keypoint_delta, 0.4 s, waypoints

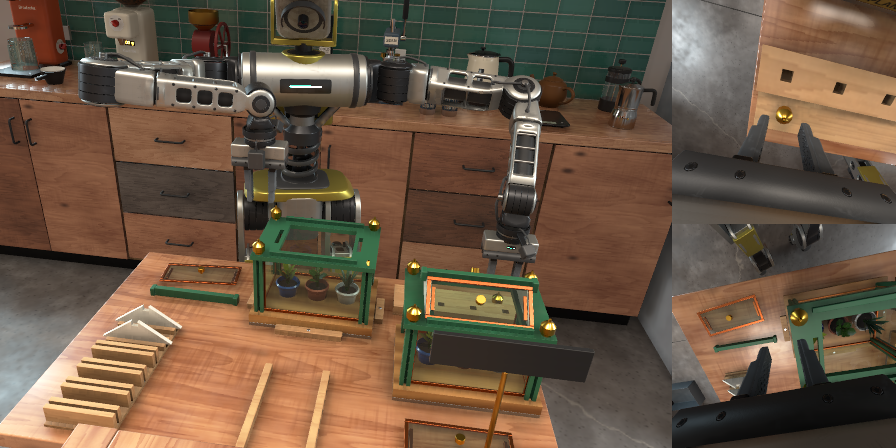R -139 500 1089, 0 100 0, 100 0 -9, 35. L 404 676 1053, 0 100 0, -99 0 14, 38. Base. Camera 735, 2 46 89, 100 -5 0

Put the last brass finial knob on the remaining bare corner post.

R529508523503499480499499521 L500500500499499500499499500 B500500500
